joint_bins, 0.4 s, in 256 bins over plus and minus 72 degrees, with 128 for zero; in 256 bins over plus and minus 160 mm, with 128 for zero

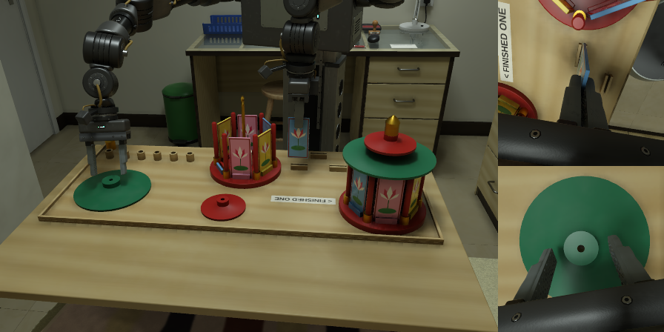R joints 88 18 -109 44 -55 11 -83, 754 -258 62, 31 14 -94, 42 -91 0, 62. L joints 112 17 -120 108 -62 13 103, 497 142 140, 0 0 -100, -97 -25 0, 3. Torso joints 695. Base. Camera 1472 455 595, -79 -37 -49, -40 91 -4

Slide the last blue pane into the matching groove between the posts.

128 128 128 127 128 128 128 143 145 122 134 120 122 150 101 0 127 128 128 128
